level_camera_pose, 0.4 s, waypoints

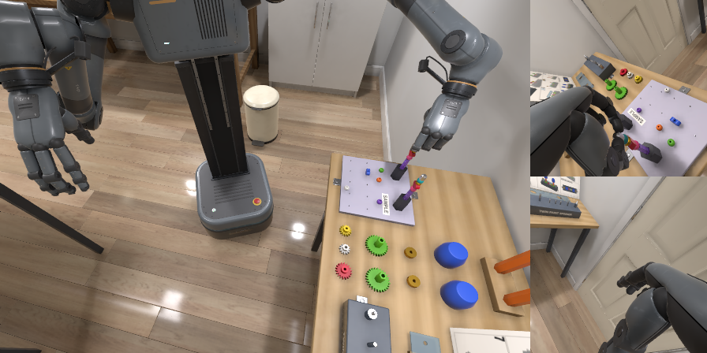R -355 361 300, 0 100 0, 21 0 -98, 96, tips 17 -13 122, 29 106 123, 6 107 125, -18 107 121. L 389 490 441, 1 100 0, 47 -1 88, 1, tips 17 -33 107, 25 -56 109, 6 -45 63, -14 -42 56. Base. Camera 639, -2 81 58, 100 2 0
R411590325500600500521500402096t500500500i500500500m500500500r500500500 L597622360501600500547499588001t500500500i500500500m500500500r500500500 B500500500

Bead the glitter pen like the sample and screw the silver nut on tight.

L597623360501600500597499526000t501495498i500506497
